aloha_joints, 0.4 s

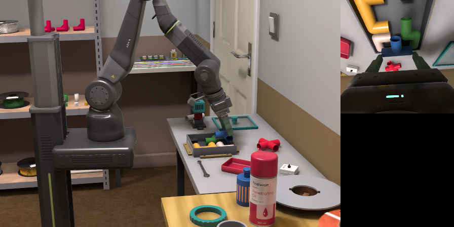R joints 10 32 102 13 27 -27, 517 -126 75, 34 4 -94, -11 99 0, 85. Torso joints 459. Base. Camera 285 -1876 654, 1 96 -28, 100 -2 -2
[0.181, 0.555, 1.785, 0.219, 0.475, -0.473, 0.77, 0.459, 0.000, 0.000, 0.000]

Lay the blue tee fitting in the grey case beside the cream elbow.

[0.180, 0.567, 1.792, 0.226, 0.457, -0.479, 0.68, 0.459, 0.000, 0.000, 0.000]
